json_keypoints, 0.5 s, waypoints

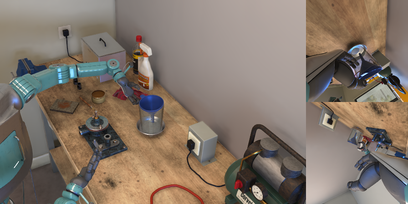R 482 145 222, 22 48 85, -28 86 -42, 50, tips 15 14 124, 21 79 125, 4 79 125. L 410 649 167, 87 -44 24, -20 15 97, 51, tips 15 -14 124, 21 -80 126, 4 -80 125. Camera 1099 -719 1269, -33 73 -60, 91 42 2
{"right": {"points": [455.6, 86.7, 120.7, 491.8, 114.7, 237.0, 472.5, 175.1, 207.5], "thumb": [15.0, 14.2, 124.3], "index": [21.2, 79.1, 125.2], "middle": [3.5, 79.1, 125.4]}, "left": {"points": [306.4, 701.7, 137.7, 403.5, 654.7, 201.1, 417.4, 644.2, 132.3], "thumb": [15.0, -13.9, 124.4], "index": [20.6, -80.1, 125.7], "middle": [3.6, -79.5, 125.0]}}

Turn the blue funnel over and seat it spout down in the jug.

{"right": {"points": [455.5, 86.7, 120.7, 491.7, 114.6, 237.0, 472.4, 175.0, 207.5], "thumb": [15.4, 14.0, 124.2], "index": [21.1, 78.6, 125.1], "middle": [3.6, 79.4, 125.0]}, "left": {"points": [251.3, 729.4, 199.5, 348.3, 682.2, 262.8, 362.2, 671.8, 194.5], "thumb": [15.0, -13.6, 124.4], "index": [20.7, -79.8, 125.7], "middle": [3.6, -79.6, 124.9]}}
